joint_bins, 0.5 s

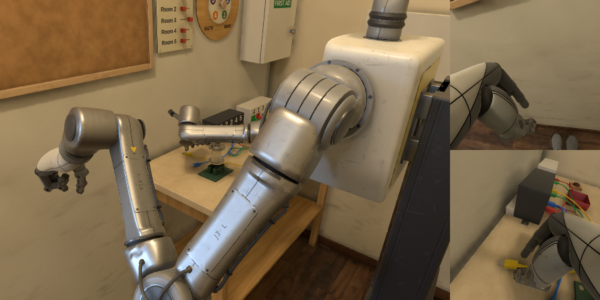R joints 42 12 -32 53 -10 -87 129, 776 -278 877, 37 0 -93, -1 -100 0, 11, tips 15 31 134, 17 70 136, 6 47 81, -11 43 72. L joints 13 32 1 128 23 -97 54, 573 372 1062, 14 -28 -95, -88 -47 1, 10, tips 16 -32 134, 16 -70 135, 7 -47 80, -11 -44 71. Torso joints 851. Base. Camera -107 741 1511, 51 -74 -43, -81 -59 5

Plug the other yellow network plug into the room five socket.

137 125 124 91 131 156 135 27 128 128 128 128 128 128 128 128 128 128 128 128 128 128 128 128 128 128 128 24 128 128 128 128 128 128 128 128 128 128 128 128 128 128 128 128
